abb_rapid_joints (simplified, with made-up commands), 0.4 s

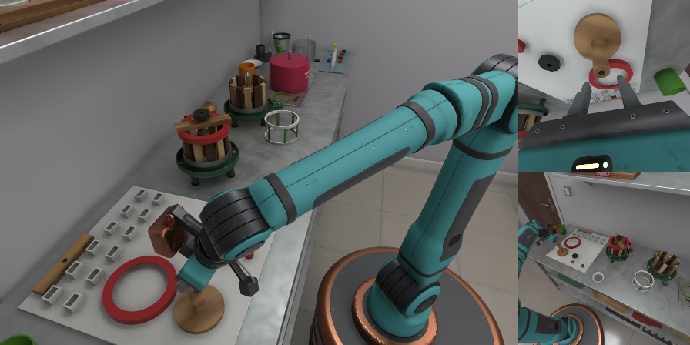R joints -11 -8 111 -26 59 59, 648 26 958, 39 -31 -87, 62 79 0, 47. Base. Camera 600 414 1499, -18 -76 -62, -97 25 -2
MoveAbsJ [-10.8,-8.0,111.3,-26.3,58.8,59.1], v10, fine, tool0;
g_MoveTo 47.3;
Set_base [0.0,0.0,0.0];

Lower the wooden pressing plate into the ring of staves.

MoveAbsJ [-10.7,-7.9,112.1,-26.5,57.8,59.4], v10, fine, tool0;
Set_base [0.1,-0.2,0.0];
